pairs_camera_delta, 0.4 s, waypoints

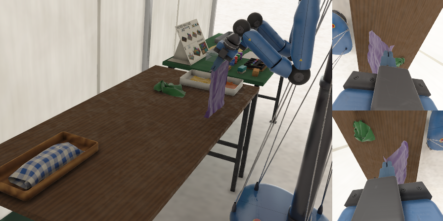R 329 -281 2049, -46 72 52, 78 61 -15, 2. L 226 -199 1840, -46 72 51, -78 -61 16, 2. Base. Camera 1632, 7 -92 -40

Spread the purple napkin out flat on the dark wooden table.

R: position x=+0 y=+0 z=+0 grip=+3 | L: position x=+0 y=+0 z=+0 rotation rx=+0.1 ry=+0.0 rz=+0.0 grip=-2 | base forward=+0 left=+0 turn_left=+0.0
